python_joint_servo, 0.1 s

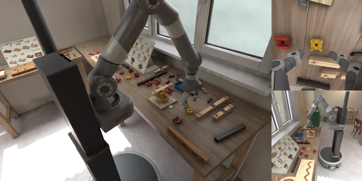R joints 21 33 1 116 -19 33 -20, 510 -186 84, 1 -8 -100, 100 0 0, 65, tips 0 -45 175, 30 124 157, 0 43 178, -30 125 157. Torso joints 794. Base. Camera -184 -590 754, 47 66 -58, 76 -64 -11
arm.servo_j([0.368, 0.583, 0.021, 2.033, -0.327, 0.579, -0.346])
arm.gripper.move(0.065)
arm.move_thumb(0.000, -0.045, 0.175)
arm.move_index(0.030, 0.124, 0.157)
arm.move_middle(0.000, 0.043, 0.178)
arm.move_ring(-0.030, 0.125, 0.157)
torso.move(0.794)
base.move(0.000, 0.000, 0.000)

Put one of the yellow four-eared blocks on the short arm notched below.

arm.servo_j([0.367, 0.611, 0.015, 2.041, -0.321, 0.521, -0.329])
arm.gripper.move(0.066)
arm.move_thumb(0.000, -0.046, 0.175)
